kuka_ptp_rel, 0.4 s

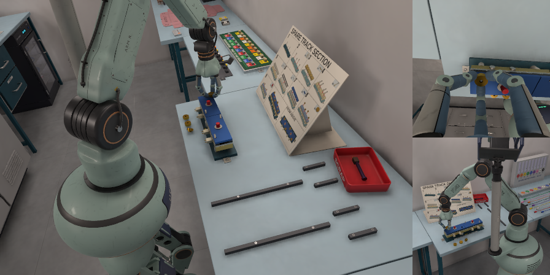R joints -47 31 106 -6 39 168, 322 360 89, 0 0 -100, -44 -90 0, 19, tips 0 -17 146, 14 9 146, -17 9 147. Torso joints 308. Base. Camera 179 -620 677, 7 77 -63, 97 -20 -13

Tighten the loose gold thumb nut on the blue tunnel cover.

PTP_REL {A1 -0.06, A2 -0.01, A3 0.09, A4 0.10, A5 -0.03, A6 -12.96}
GRIP(21.5)
SET_thumb({thumb_x 0.0, thumb_y -11.4, thumb_z 4.4})
SET_index({index_x 17.3, index_y 4.4, index_z 7.6})
SET_middle({middle_x -17.2, middle_y 10.1, middle_z 8.3})
